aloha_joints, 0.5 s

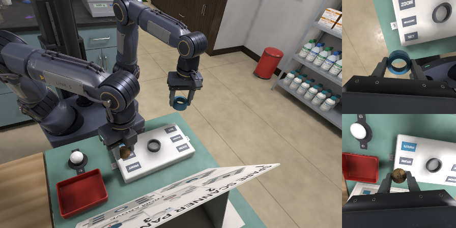R joints -21 33 6 64 -21 92 27, 509 -92 102, 0 1 -100, 0 100 1, 36. L joints -59 29 -65 76 7 89 147, 458 182 120, 0 0 -100, -50 -86 1, 56. Torso joints 292. Base. Camera 812 -262 597, -47 54 -69, 66 74 12
[-1.030, 0.513, -1.132, 1.334, 0.114, 1.560, 2.571, 0.51, -0.373, 0.572, 0.100, 1.118, -0.361, 1.613, 0.476, 0.33, 0.292, 0.000, 0.000, 0.000]

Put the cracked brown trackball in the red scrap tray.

[-1.031, 0.513, -1.132, 1.334, 0.113, 1.559, 2.572, 0.42, -0.188, 0.449, 0.056, 1.226, -0.361, 1.558, 0.262, 0.28, 0.292, 0.000, 0.000, 0.000]
